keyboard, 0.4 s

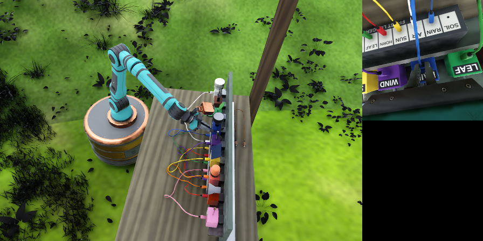R 178 1199 930, 82 57 -10, 12 0 99, 13. Base. Camera 2198, 1 77 64, 100 -2 0

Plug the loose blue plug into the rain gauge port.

> a1 z11
